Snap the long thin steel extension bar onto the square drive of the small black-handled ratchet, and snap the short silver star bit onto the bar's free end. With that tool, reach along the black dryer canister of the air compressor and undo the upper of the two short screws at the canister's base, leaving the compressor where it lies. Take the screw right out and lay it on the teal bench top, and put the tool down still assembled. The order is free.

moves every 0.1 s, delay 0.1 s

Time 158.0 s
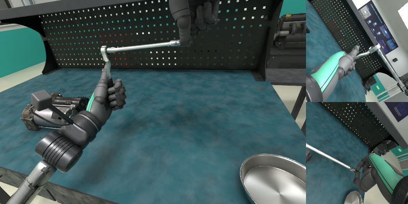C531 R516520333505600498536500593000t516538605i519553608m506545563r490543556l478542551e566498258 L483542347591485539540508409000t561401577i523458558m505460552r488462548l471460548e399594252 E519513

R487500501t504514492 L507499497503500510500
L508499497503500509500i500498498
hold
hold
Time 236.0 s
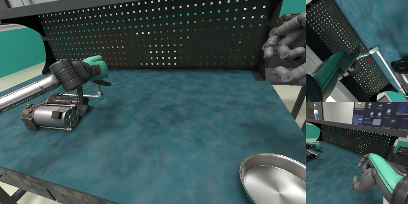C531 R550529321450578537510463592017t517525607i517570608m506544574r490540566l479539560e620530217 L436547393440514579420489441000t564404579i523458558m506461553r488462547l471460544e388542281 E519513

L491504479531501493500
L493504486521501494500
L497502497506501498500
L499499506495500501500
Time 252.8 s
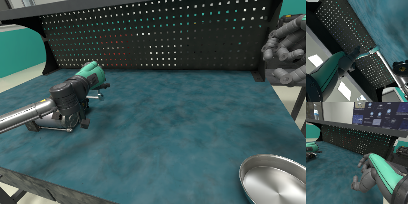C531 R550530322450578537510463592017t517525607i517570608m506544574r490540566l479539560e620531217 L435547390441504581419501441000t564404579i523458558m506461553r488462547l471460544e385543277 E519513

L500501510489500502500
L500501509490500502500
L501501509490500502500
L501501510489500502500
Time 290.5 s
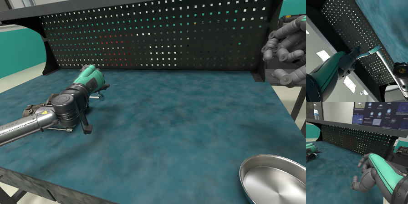C531 R550530322450578537510463592017t517525607i517570608m506544574r490540566l479539560e620530217 L435548389441499581419507441000t564404579i523458558m506461553r488462547l471460544e385545277 E519513

L504503528468500507500
L505507528466500507500
L505508523470501507500
L503507516478501505500
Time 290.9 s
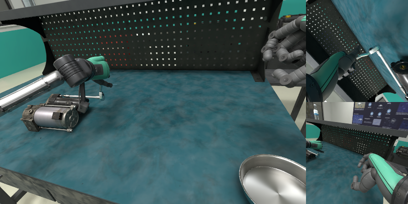C531 R550530322450578537510463592017t517525607i517570608m506544574r490540566l479539560e620530217 L437550398438526574421474444000t564404579i523458558m506461553r488462547l471460544e394544288 E519513

L501504509488500502500
L500501503
Le500496500
R499500500
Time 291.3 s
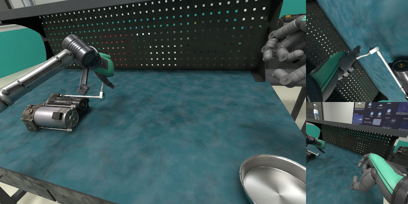C531 R550530322450578537510463592017t517525607i517570608m506544574r490540566l479539560e620530217 L438552402437538568423459451000t564404579i523458558m506461553r488462547l471460544e403541294 E519513

hold
hold
L498497496508500498500
L495493487519500495500
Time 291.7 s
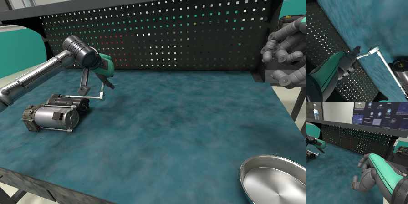C531 R550531322450578537510463592017t517525607i517570608m506544574r490540566l479539560e620531217 L439553403437538568423459451000t564404579i523458558m506461553r488462547l471460544e403541294 E519513

L492492479527500493500
L491495476532500492500
L491499476533501492500
R500500501 L491501477533501492500
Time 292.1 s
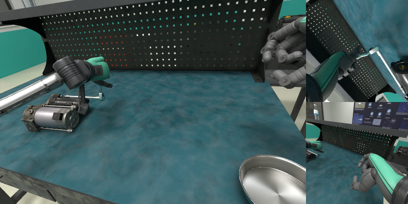C531 R550531322450578537510463592017t517525607i517570608m506544574r490540566l479539560e620531217 L437549395440517578420486441000t564404579i523458558m506461553r488462547l471460544e390544283 E519513

L491504478531500492500
L492505482526501493500
L495503493513501497500
L498501504499500500500
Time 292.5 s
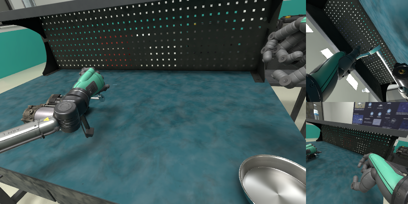C531 R550531322450578537510463592017t517525607i517570608m506544574r490540566l479539560e620531217 L435548385441488580420520444000t564404579i523458558m506461553r488462547l471460544e383547274 E519513

L499499509492499501500
L499499510491500501500
L499499510491500502500
L499499510491500502500
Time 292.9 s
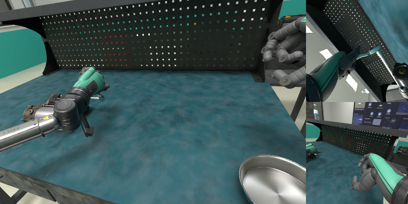C531 R550531322450578537510463592017t517525607i517570608m506544574r490540566l479539560e620531217 L435548387442493581419514443000t564404579i523458558m506461553r488462547l471460544e383547275 E519513

L499500510490500501500
L499501510489500502500
L499501510489500502500
L499502511489500502500
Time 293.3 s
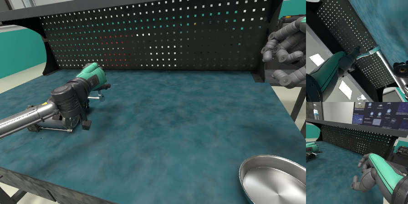C531 R550531322450578537510463592017t517525607i517570608m506544574r490540566l479539560e620531217 L436548390441503581419502441000t564404579i523458558m506461553r488462547l471460544e385546277 E519513

L500502511489500502500
L499502510489500502500e507495510
L499502510489500501500e508495510
L499502511489499501500e510495512
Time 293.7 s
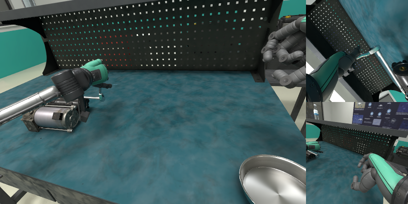C531 R550530322450578537510463592017t517525607i517570608m506544574r490540566l479539560e620531217 L437549394441513579419489442000t564404579i523458558m506461553r488462547l471460544e388545281 E519513

L500502511489499502500e511496512
L500502510489500502500
L501504514484500503500
L502507518478500505500
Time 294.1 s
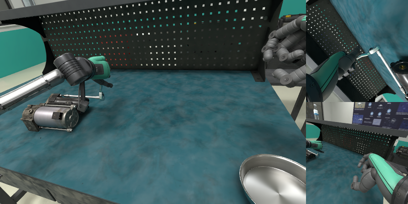C531 R550530322450578537510463592017t517525607i517570608m506544574r490540566l479539560e620530217 L437549398439524576421476444000t564404579i523458558m506461553r488462547l471460544e393543286 E519513

R499500500 L500504508490500502500
L496497492511500496500
L492493480526500493500
L490495476532500492500
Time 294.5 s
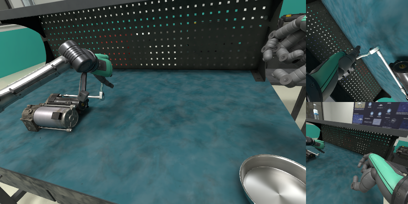C531 R550531322450578537510463592017t517525607i517570608m506544574r490540566l479539560e620530216 L438551400438530573422469446000t565404579i523458558m506461553r488462547l471460544e396542289 E519513

L490498476533501491500
L490501477532501491500
L490504478531500492500
L493505485523501494500
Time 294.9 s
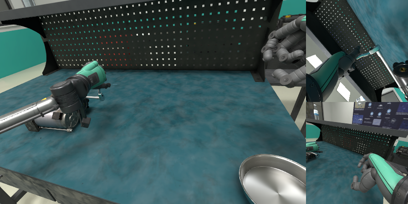C531 R550530322450578537510463592017t517525607i517570608m506544574r490540566l479539560e620531217 L435548389441501581419506441000t564404579i523458558m506461553r488462547l471460544e384546276 E519513

L497501502501500499500
L500498518481499504500
L502499526471499506500e512492518
L503502528468500507500
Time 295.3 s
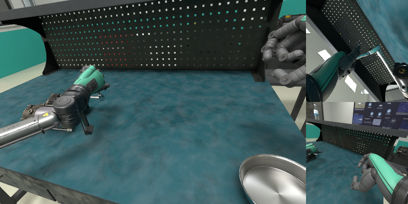C531 R550530322450578537510463592017t517525607i517570608m506544574r490540566l479539560e620531217 L435548388441497580420509441000t564404579i523458558m506461553r488462547l471460544e384546276 E519513

R499500501 L503503528467500507500
L504507526468500507500
L503509523470501506500
L500504509488501502500
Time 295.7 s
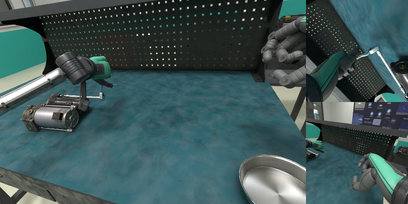C531 R550531322450578537510463592017t517525607i517570608m506544574r490540566l479539560e620531217 L438550399438527574422472444000t564404579i523458558m506461553r488462547l471460544e396543289 E519513

L495496492511501496500
L491492480526501492500
L489494475531500491500
L490498475532500491500
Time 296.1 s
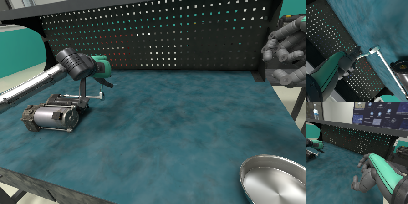C531 R550530322450578537510463592017t517525607i517570608m506544574r490540566l479539560e620531217 L437549396440520577420482442000t564404579i523458558m506461553r488462547l471460544e390545283 E519513

L490502477532501492500
L490504479531501492500
L492505485523501494500
L497502502501501499500
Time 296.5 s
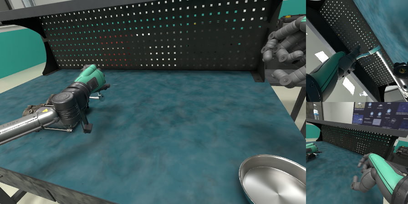C531 R550531322450578537510463592017t517525607i517570608m506544574r490540566l479539560e620531217 L435548387441493580420514442000t564404579i523458558m506461553r488462547l471460544e383547275 E519513

L500498516483500503500
L500498517482500504500
L500500513486500502500e505495508
L499501510488500501500e505494508
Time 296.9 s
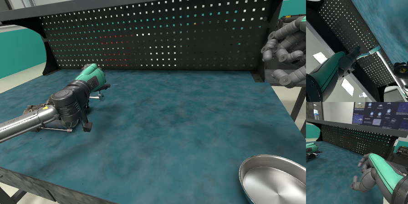C531 R550531322450578537510463592017t517525607i517570608m506544574r490540566l479539560e620531217 L436548389441499581419505441000t564404579i523458558m506461553r488462547l471460544e385547276 E519513

L499501510489500502500
L499502510489500502500
L499502511489500501500
L499502510488501501500
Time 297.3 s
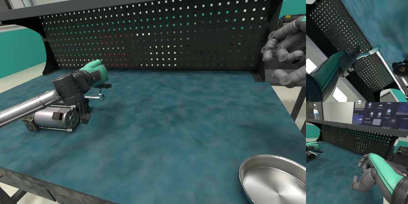C531 R550530322450578537510463592017t517525607i517570608m506544574r490540566l479539560e620531217 L437548393440510579420492441000t564404579i523458558m506461553r488462547l471460544e388545280 E519513

L499502510488500501500
L499501510489500502500
L500502511488500502500
L501504514483500503500
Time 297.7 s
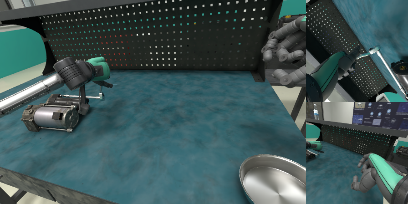C531 R550530322450578537510463592017t517525607i517570608m506544574r490540566l479539560e620531217 L437549397439521577421479443000t564404579i523458558m506461553r488462547l471460544e392544285 E519513

L501507517477500504500
L499503507491500501500
L495496491513500496500
L491493479527501493500m499496500
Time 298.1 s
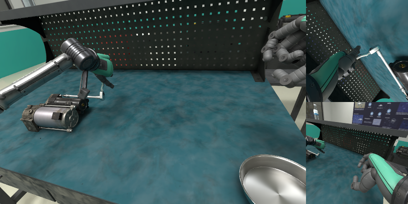C531 R550531322450578537510463592017t517525607i517570608m506544574r490540566l479539560e620530216 L438551401437531571422466447000t564404579i523458558m506461553r488462547l471460544e396543289 E519513

L490495475531501491500
L490498475532501491500
L490501477532501492500
L490504478530501492500
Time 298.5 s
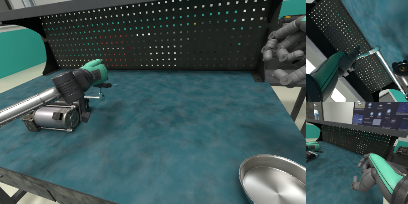C531 R550530322450578537510463592017t517525607i517570608m506544574r490540566l479539560e620531217 L436548392440507580420497440000t564404579i523458558m505461553r488462547l471460544e387546279 E519513

L492504486520501494500
L497501504499500500500
L501499519480499504500e507492512
L502500526470500506500e512492518
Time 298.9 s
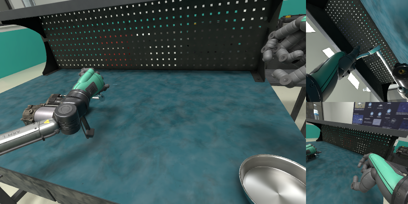C531 R550530322450578537510463592017t517525607i517570608m506544574r490540566l479539560e620531217 L435548387441494580420513442000t564404579i523458558m505461553r488462547l471460544e385546276 E519513

L503502527467500507500e519493525
L503504527467500507500
L503506526468501506500
L503508522471501505500
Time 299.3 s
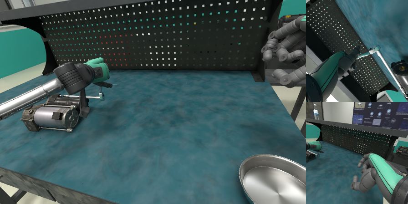C531 R550530322450578537510463592017t517525607i517570608m506544574r490540566l479539560e620531217 L437549397438520576421480442000t564404579i523458558m505461553r488462547l471460544e392544285 E519513

L500503507489501501500
L495495490512501496500
L491492479527501493500
L490495475532501492500
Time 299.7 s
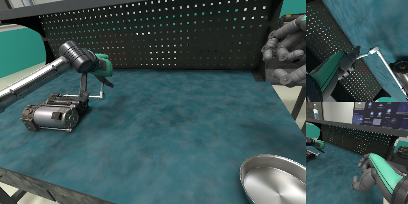C531 R550530322450578537510463592017t517525607i517570608m506544574r490540566l479539560e620530216 L438550399438529573422470446000t564404579i523458558m505461553r488462547l471460544e396543289 E519513

R499500500 L490499475532501491500
L490502476531501492500
L490504478530501492500
L493504486521501494500
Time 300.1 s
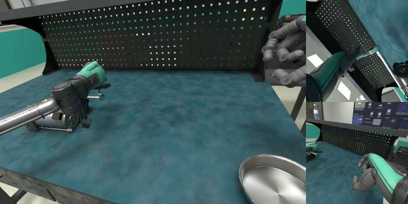C531 R550530322450578537510463592017t517525607i517570608m506544574r490540566l479539560e620531217 L435548388441496580420511441000t564404579i523458558m505461553r488462547l471460544e383547274 E519513

L497501504498501500500
L501499519479500505500
L502500526470499507500e513492519
L503502527468500507500
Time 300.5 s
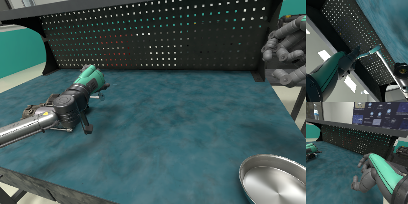C531 R550530322450578537510463592017t517525607i517570608m506544574r490540566l479539560e620531217 L436548390440501580420504440000t564404579i523458558m505461553r488462547l471460544e386546279 E519513

L503504527467500507500
L504507525467501507500
L504508522470501506500
L500503507490501501500
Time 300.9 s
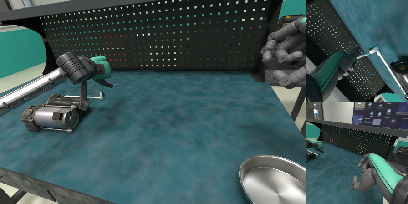C531 R550531322450578537510463592017t517525607i517570608m506544574r490540566l479539560e620531217 L438551399438527573422471444000t564404579i523458558m505461553r488462547l471460544e396543289 E519513

L495495490513501496500
L491493478526501493500
R498498499 L490496475531501492500
L490499475532501492500
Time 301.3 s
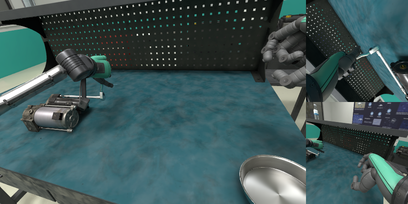C531 R550531322450578537510463592017t517525607i517570608m506544574r490540566l479539560e620531217 L437549397439523576421479443000t564404579i523458558m505461553r488462547l471460544e393544286 E519513

L491501477532501492500
R499500500 L491505478530501492500
R499500500 L493505485520501495500
L497501503498501501500
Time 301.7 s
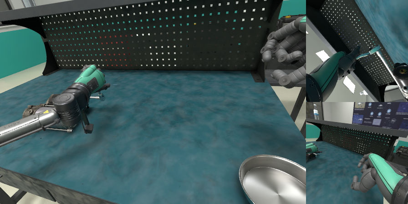C531 R550531322450578537510463592017t517525607i517570608m506544574r490540566l479539560e620531217 L435548387441492580420516442000t564404579i523458558m505461553r488462547l471460544e384547275 E519513

L501499519479500505500e506492511
L503500526470499507500
L503503527468500507500
L504504527467501507500
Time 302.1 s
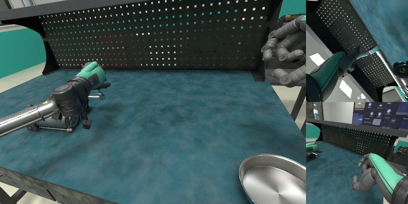C531 R550530322450578537510463592017t517525607i517570608m506544574r490540566l479539560e620531217 L436547391440505580420500440000t564404579i523458558m505460553r488462547l471460544e386545279 E519513

L504506525468501507500
L504509522470501507500
L503507514479501504500
hold
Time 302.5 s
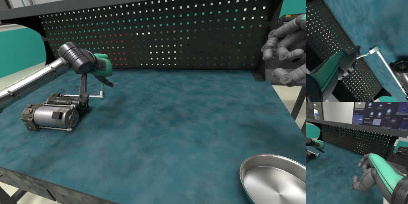C531 R550530322450578537510463592017t517525607i517570608m506544574r490540566l479539560e620530217 L438552402437536569423462449000t564404579i523458558m505460553r488462547l471460544e402541294 E519513

L499500500498501500500
hold
L499500499
L497497493509500498500
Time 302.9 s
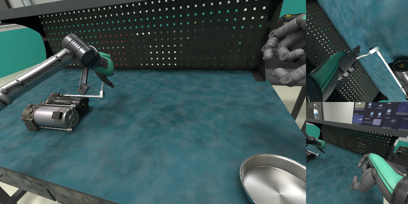C531 R550530322450578537510463592017t517525607i517570608m506544574r490540566l479539560e620530217 L438552402437538568423459451000t564404579i523458558m505460553r488462547l471460544e403541294 E519513

L494492485521500495500
L492492478529501493500
L491496475532501492500
L491499475532501492500
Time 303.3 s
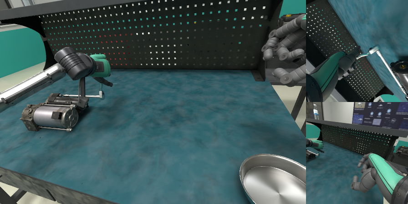C531 R550530322450578537510463592017t517525607i517570608m506544574r490540566l479539560e620530217 L437549397439523576421479443000t564404579i523458558m505460553r488462547l471460544e392543286 E519513

L491502476532501492500
L491505478530501493500
L494505486520501495500
L498502504499500500500
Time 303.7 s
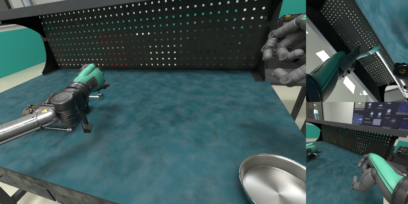C531 R550530322450578537510463592017t517525607i517570608m506544574r490540566l479539560e620531217 L435547386441492580420516443000t564404579i523458558m505460553r488462547l471460544e383546274 E519513

L501499516483500504500
L501500516482500505500
L500501512486500503500
L500502510488500502500e506496508
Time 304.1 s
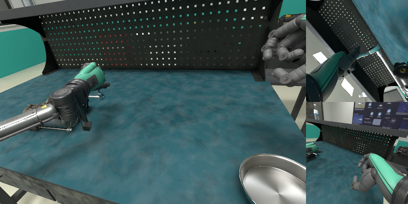C531 R550530322450578537510463592017t517525607i517570608m506544574r490540566l479539560e620530217 L435547389441500581419506441000t564404579i523458558m505460553r488462547l471460544e385546276 E519513

L500502510489500502500e506494508
L500502510489501502500
L500503510488500503500
L500503510488500503500
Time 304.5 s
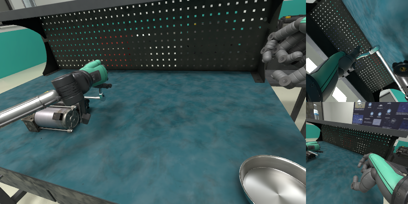C531 R550531322450578537510463592017t517525607i517570608m506544574r490540566l479539560e620531217 L437548393441511580420493441000t564404579i523458558m505460553r488462547l471460544e388545281 E519513

L500503510488500502500
L500502510489500502500
L501503511488500503500
L502506514482500504500
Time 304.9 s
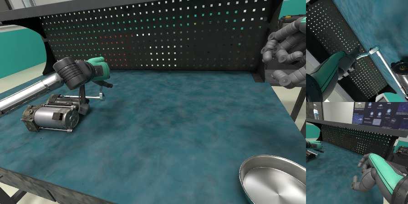C531 R550531322450578537510463592017t517525607i517570608m506544574r490540566l479539560e620531217 L437549397439522577421480443000t564404579i523458558m505460553r488462547l471460544e392544285 E519513

L503508517478500505500
L500503505493501502500
L496495489515501496500
L492493478528500493500
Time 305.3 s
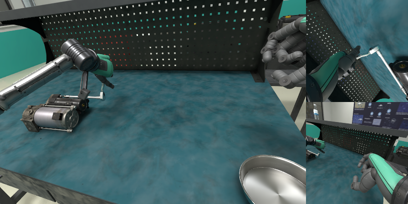C531 R550531322450578537510463592017t517525607i517570608m506544574r490540566l479539560e620531216 L438552401438534571422464448000t564404579i523458558m505460553r488462547l471460544e399542292 E519513

L490496475531500492500
L491499476532501492500
L491502477532501492500
L491505478531501493500
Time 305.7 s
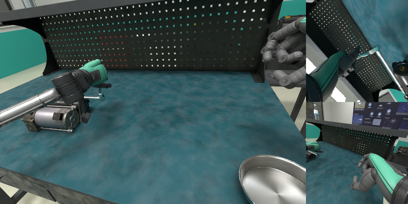C531 R550531322450578537510463592017t517525607i517570608m506544574r490540566l479539560e620531217 L436548392440507580420499440000t564404579i523458558m505461553r488462547l471460544e386546279 E519513

L494505488519501496500
L499501506496500501500
L501499517482499504500
L502500516483500504500
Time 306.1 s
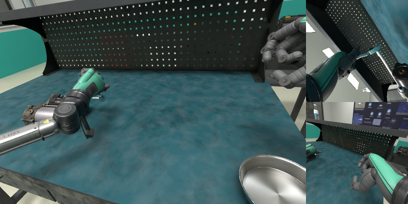C531 R550531322450578537510463592017t517525607i517570608m506544574r490540566l479539560e620531217 L435548386441492581419516443000t564404579i523458558m505461553r488462547l471460544e384547275 E519513

L501501512487500503500
L500501510489500502500e505496508
L500502510489500502500e506494509
L500503511489500502500
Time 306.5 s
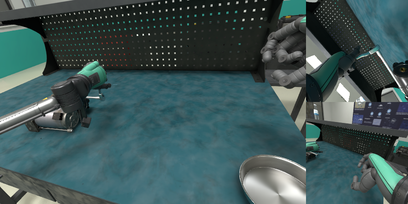C531 R550531322450578537510463592017t517525607i517570608m506544574r490540566l479539560e620531217 L436548391441506580419499441000t564404579i523458558m505461553r488462547l471460544e386546278 E519513

L500502511488500502500
L500503510488500503500
L500502510489500503500
L500502510489500502500
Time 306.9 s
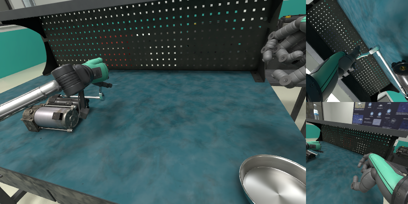C531 R550531322450578537510463592017t517525607i517570608m506544574r490540566l479539560e620531217 L437549396440518578420483442000t564404579i523458558m505461553r488462547l471460544e391544284 E519513

L501503511488500502500
L502506515481500504500
L503508517479500505500
L500502504496500501500
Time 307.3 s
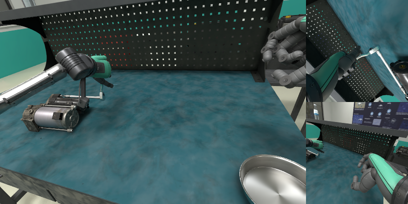C531 R550531322450578537510463592017t517525607i517570608m506544574r490540566l479539560e620531217 L438551400439530573421470446000t564404579i523458558m505461553r488462547l471460544e397543290 E519513

L495495488517500496500
L491493478528500493500
L490496475532501492500
L491499476533501492500
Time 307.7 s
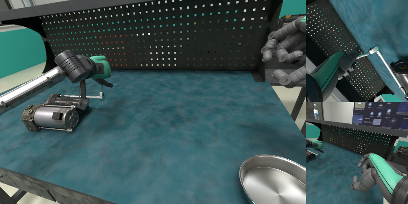C531 R550531322450578537510463592017t517525607i517570608m506544574r490540566l479539560e620531217 L437549397439522576421480442000t564404579i523458558m505461553r488462547l471460544e392544285 E519513

L491502477532501492500
L491505479531501492500
L494505486522501495500
L497503498506500499500
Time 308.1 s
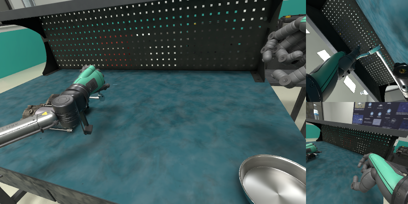C531 R550531322450578537510463592017t517525607i517570608m506544574r490540566l479539560e620531217 L435548386441491580420517443000t564404579i523458558m505461553r488462547l471460544e383547274 E519513

L499500507495500501500
L499499510491500502500
L499499510491500502500
L500499510491500502500
